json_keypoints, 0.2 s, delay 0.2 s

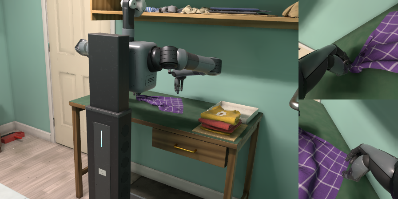R 625 -21 95, 1 0 -100, 85 53 1, 34, tips 17 21 123, 26 72 125, 6 72 125, -15 72 121. L 516 243 45, 1 0 -100, -95 -32 -1, 0, tips 16 -48 120, 24 -58 124, 6 -57 124, -13 -52 121. Base. Camera -1215 -900 637, 82 49 -29, 52 -85 3
{"right": {"points": [624.5, -20.9, 215.4, 602.1, -35.2, 95.3, 648.2, -6.4, 95.6], "thumb": [16.9, 21.3, 123.2], "index": [25.8, 71.9, 124.5], "middle": [5.6, 72.4, 125.0], "ring": [-14.8, 72.0, 120.9]}, "left": {"points": [515.0, 242.3, 164.8, 506.9, 239.4, 44.7, 525.9, 245.8, 44.9], "thumb": [16.4, -47.9, 119.7], "index": [24.5, -57.7, 124.3], "middle": [5.6, -56.5, 123.8], "ring": [-13.0, -52.2, 121.2]}, "base": [0.0, 0.0, 0.000]}

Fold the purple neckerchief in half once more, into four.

{"right": {"points": [627.8, -23.9, 214.3, 605.4, -38.3, 94.1, 651.9, -9.2, 94.4], "thumb": [16.6, 20.5, 123.5], "index": [25.9, 71.8, 124.5], "middle": [5.6, 72.8, 124.6], "ring": [-14.8, 71.5, 121.1]}, "left": {"points": [511.1, 242.5, 164.3, 502.7, 239.6, 44.2, 521.6, 246.2, 44.4], "thumb": [20.7, -65.8, 110.7], "index": [23.5, -41.7, 117.2], "middle": [5.6, -50.1, 120.8], "ring": [-13.2, -52.9, 121.2]}}
